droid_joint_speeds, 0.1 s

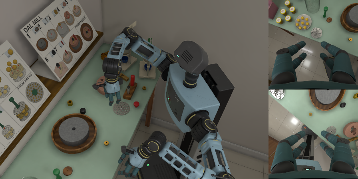R joints 127 24 -96 87 -57 100 -30, 433 -60 361, 0 0 -100, 9 -100 0, 39, tips 19 -28 131, 19 28 131, -19 28 131, -19 -27 131. L joints 112 81 -88 128 -94 81 -59, 466 283 299, 55 -8 -83, -27 -96 -10, 39, tips 18 27 131, 19 -28 131, -19 -27 131, -19 27 131. Torso joints 732. Base. Camera 626 799 1386, -23 -64 -73, -96 29 4

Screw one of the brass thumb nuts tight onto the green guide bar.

[-0.06, 0.02, -0.05, 0.10, -0.04, -0.10, 0.07, 0.64, 0.000, 0.000, 0.000, 0.000, 0.000, 0.000, 0.000, 0.000, 0.000, 0.000, 0.000, 0.000, 0.00, 0.01, 0.00, 0.00, 0.00, 0.00, -0.01, 0.65, 0.000, 0.000, 0.000, 0.000, 0.000, 0.000, 0.000, 0.000, 0.000, 0.000, 0.000, 0.000, 0.000, 0.000, 0.000, 0.00]
